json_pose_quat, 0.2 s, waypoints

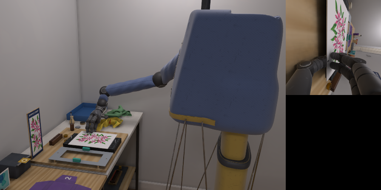R 766 -205 62, -7 88 -47, -3 47 88, 0, tips 0 -20 179, 15 0 169, -15 0 169. Base. Camera -33 1207 778, 28 -92 -27, -95 -30 2
{"arm": {"position": [0.766, -0.205, 0.062], "rotation": [0.020, 0.029, -0.857, -0.514], "gripper": 0.000, "thumb": [0.000, -0.020, 0.179], "index": [0.015, 0.000, 0.169], "middle": [-0.015, 0.000, 0.169]}, "base": [0.000, 0.000, 0.000]}

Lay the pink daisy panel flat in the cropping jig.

{"arm": {"position": [0.764, -0.204, 0.061], "rotation": [0.022, 0.029, -0.863, -0.505], "thumb": [0.000, 0.010, 0.165], "index": [0.015, -0.016, 0.159], "middle": [-0.015, -0.015, 0.161]}}
